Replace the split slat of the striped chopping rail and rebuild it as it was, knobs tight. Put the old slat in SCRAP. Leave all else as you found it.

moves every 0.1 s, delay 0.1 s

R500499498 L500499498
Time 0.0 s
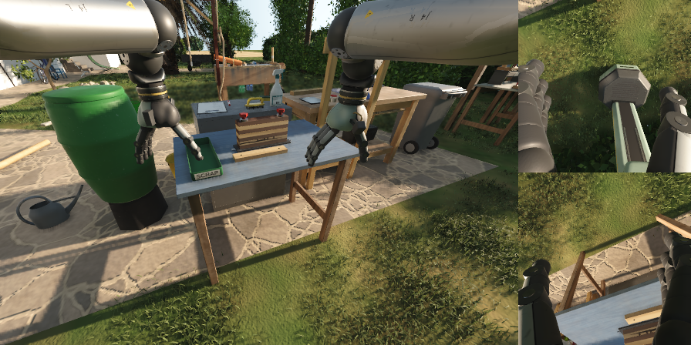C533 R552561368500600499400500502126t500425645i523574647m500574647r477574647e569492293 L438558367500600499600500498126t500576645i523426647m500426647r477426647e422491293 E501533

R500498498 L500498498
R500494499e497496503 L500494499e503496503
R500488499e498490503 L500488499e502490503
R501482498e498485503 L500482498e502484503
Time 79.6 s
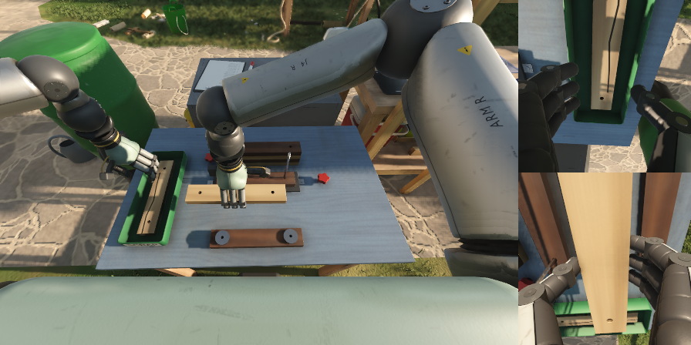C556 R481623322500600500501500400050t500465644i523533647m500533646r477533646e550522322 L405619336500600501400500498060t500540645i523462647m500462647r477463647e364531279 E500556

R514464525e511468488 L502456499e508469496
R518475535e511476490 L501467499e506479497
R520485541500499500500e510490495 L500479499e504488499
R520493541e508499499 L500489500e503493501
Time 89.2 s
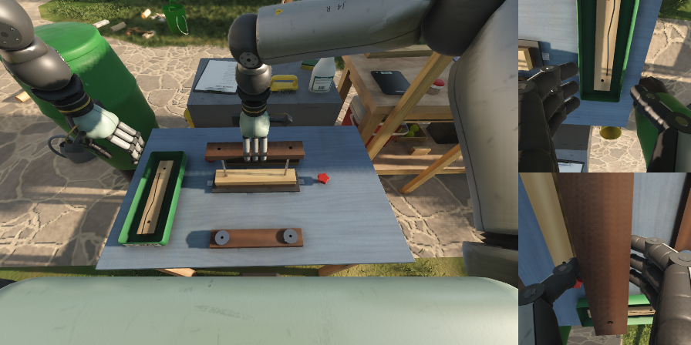C556 R495611351500600500501500400050t500466644i523533646m500533646r477533646e560515320 L405598336500600500400500498060t500540645i523462647m500462647r477463647e366516275 E500556

R501504499
R501503499
R501501499
hold
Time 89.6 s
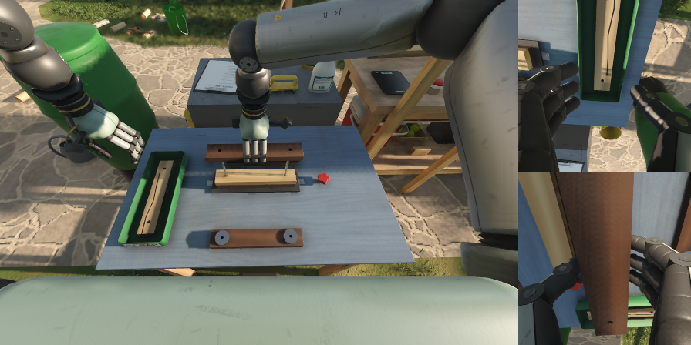C556 R495613351500600500501500400050t500466644i523533646m500533646r477533646e559516320 L405598336500600500400500498060t500540645i523462647m500462647r477463647e366516275 E500556

hold
R501503498
R501509499
R501516499e497509503
R501521499e496512504
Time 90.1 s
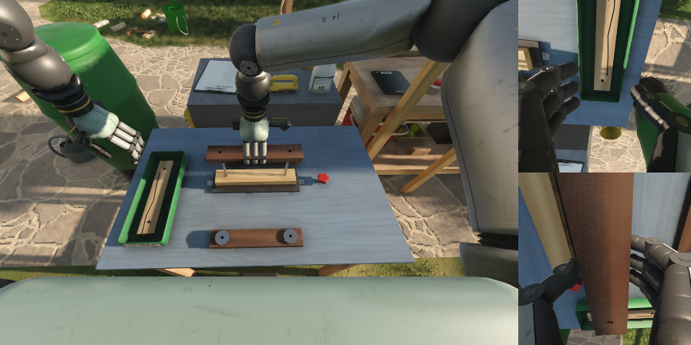C556 R495615351500600500501500400050t500466644i523533646m500533646r477533646e559518321 L405598336500600500400500498060t500540645i523462647m500462647r477463647e366516275 E500556

R501528499e496517505
R501535499e495521506
R500538499e494523506
R501537498
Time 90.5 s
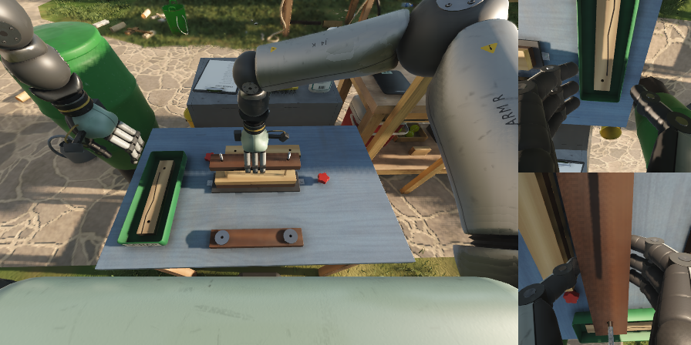C556 R495625351500600500501500400050t500466644i523533646m500533646r477533646e557524323 L405598336500600500400500498060t500540645i523462647m500462647r477463647e366516275 E500556

R501529498
R500521499t500525493i500486497m500485497r500486497
R500513499t500509498i500495499m500495499r500495499
R501507499t500499500i500501500m500501500r500501500
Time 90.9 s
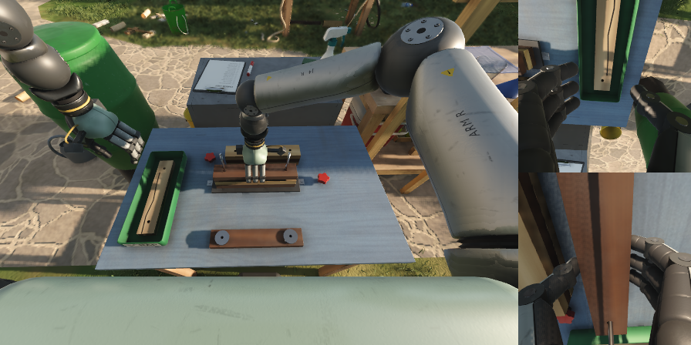C556 R495640351500600500501500400050t500466644i523533646m500533646r477533646e555533325 L405598336500600500400500498060t500540645i523462647m500462647r477463647e366516275 E500556

R501503499
Ri500501500m500501500r500501500
Rt500499500i500501500m500501500r500501500
Rt500498500i500503500m500503500r500503500
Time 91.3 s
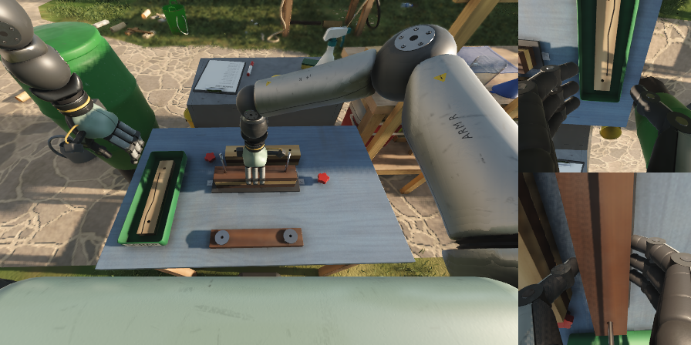C556 R495644351500600500502500400054t500463644i523535646m500535647r477535646e555535325 L405598336500600500400500498060t500540645i523462647m500462647r477463647e366516275 E500556

Rt500495500i500506500m500506500r500506500
Rt500495500i500504500m500504500r500504500
hold
R501495499
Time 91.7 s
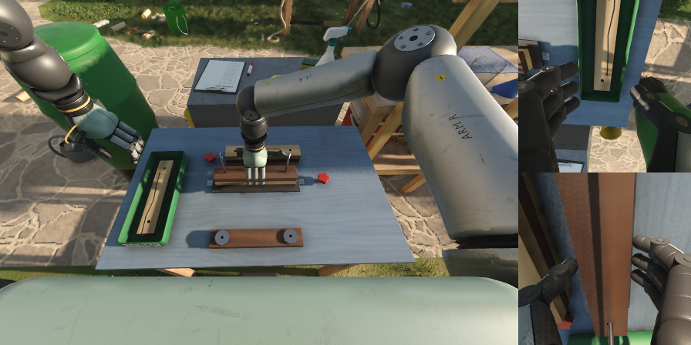C556 R495644351500600500502500400062t500459644i523539646m500540647r477540646e555535325 L405598336500600500400500498060t500540645i523462647m500462647r477463647e366516275 E500556

R501490499
R502481502
R503471506
R505472517
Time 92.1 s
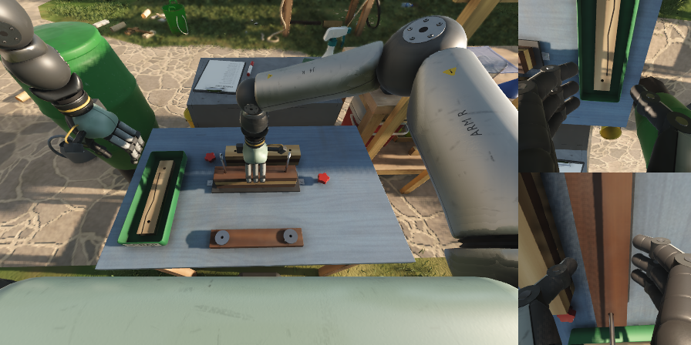C556 R495640351500600500501500400064t500458644i523540646m500540647r477540646e556532325 L405598336500600500400500498060t500540645i523462647m500462647r477463647e366516275 E500556

R509480531
R512489541
R513496546
R512505540
